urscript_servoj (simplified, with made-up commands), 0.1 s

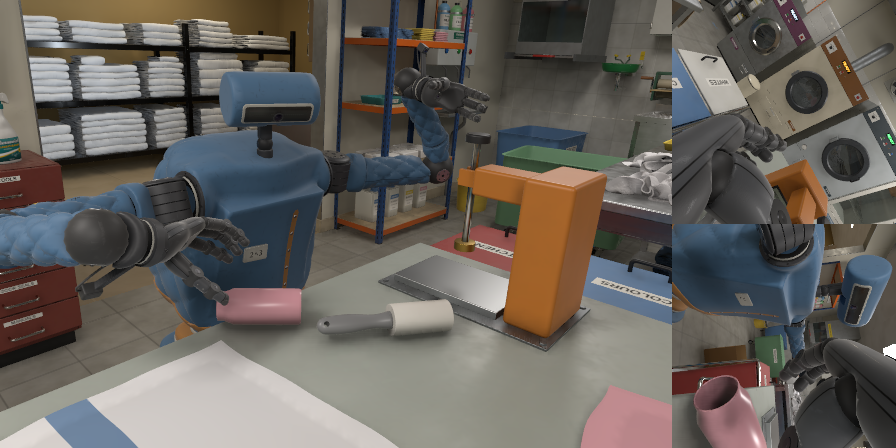R joints 128 83 -95 98 -18 89 57, 477 -332 99, 36 66 -66, -69 66 29, 87, tips 17 -5 123, 28 98 125, 6 98 125, -17 98 121. L joints 99 61 -10 131 74 -91 142, 498 269 355, 61 -80 1, -77 -58 28, 96, tips 17 13 122, 29 -106 123, 6 -107 125, -18 -107 121. Torso joints 130. Camera 1100 -751 435, -65 69 -32, 72 69 4
right: servoj([2.2301, 1.4525, -1.6666, 1.7018, -0.3058, 1.5479, 0.9914])
right: rq_move(25)
right: set_thumb([0.017, -0.005, 0.123])
right: set_index([0.028, 0.098, 0.125])
right: set_middle([0.006, 0.098, 0.125])
right: set_ring([-0.017, 0.098, 0.121])
left: servoj([1.7256, 1.0661, -0.1760, 2.2797, 1.2968, -1.5815, 2.4844])
left: rq_move(0)
left: set_thumb([0.017, 0.013, 0.122])
left: set_index([0.029, -0.106, 0.123])
left: set_middle([0.006, -0.107, 0.125])
left: set_ring([-0.018, -0.107, 0.121])
set_torso([0.130])

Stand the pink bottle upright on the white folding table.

right: servoj([2.1822, 1.4511, -1.6831, 1.7554, -0.3207, 1.4771, 0.9507])
right: set_thumb([0.017, -0.005, 0.124])
right: set_index([0.029, 0.098, 0.125])
right: set_ring([-0.018, 0.098, 0.121])
